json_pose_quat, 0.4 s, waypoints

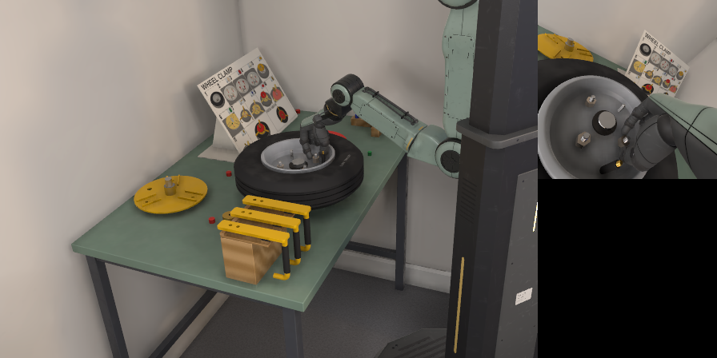R 479 166 847, 0 0 -100, 98 17 0, 9, tips 14 37 148, 27 77 150, 8 53 85, -14 49 75. Base. Camera -956 907 1647, 82 -33 -47, -42 -91 -8
{"arm": {"position": [0.479, 0.166, 0.847], "rotation": [0.000, -0.643, -0.766, -0.001], "gripper": 0.009, "thumb": [0.014, 0.037, 0.148], "index": [0.027, 0.077, 0.150], "middle": [0.008, 0.053, 0.085], "ring": [-0.014, 0.049, 0.075]}, "base": [0.000, 0.000, 0.000]}

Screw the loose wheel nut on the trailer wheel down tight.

{"arm": {"gripper": 0.000, "thumb": [0.011, 0.052, 0.147], "index": [0.032, 0.062, 0.148], "ring": [-0.014, 0.049, 0.076]}}
